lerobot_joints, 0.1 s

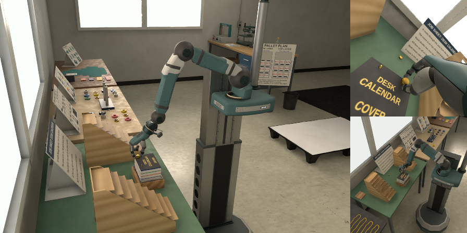R joints 95 59 106 -22 0, 31 -550 963, 0 0 -100, -8 -100 0, 8, tips 11 30 125, 20 62 126, 7 45 70. Torso joints 878. Base. Camera 1361 -820 1750, -87 31 -38, 33 94 2
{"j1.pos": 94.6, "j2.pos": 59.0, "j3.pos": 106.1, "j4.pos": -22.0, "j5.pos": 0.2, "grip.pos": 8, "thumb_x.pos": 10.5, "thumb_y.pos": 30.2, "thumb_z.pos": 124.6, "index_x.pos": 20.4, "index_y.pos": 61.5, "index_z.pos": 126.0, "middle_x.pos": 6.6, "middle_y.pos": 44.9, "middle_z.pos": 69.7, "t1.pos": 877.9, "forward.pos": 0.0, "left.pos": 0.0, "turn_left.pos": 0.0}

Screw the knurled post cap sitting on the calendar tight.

{"j1.pos": 94.6, "j2.pos": 59.1, "j3.pos": 106.1, "j4.pos": -22.0, "j5.pos": 0.3, "grip.pos": 0, "thumb_x.pos": 18.7, "thumb_y.pos": 43.6, "thumb_z.pos": 120.3, "index_x.pos": 17.2, "index_y.pos": 49.5, "index_z.pos": 121.9, "middle_x.pos": 6.6, "middle_y.pos": 44.8, "middle_z.pos": 68.9, "t1.pos": 877.8, "forward.pos": 0.0, "left.pos": 0.0, "turn_left.pos": 0.0}
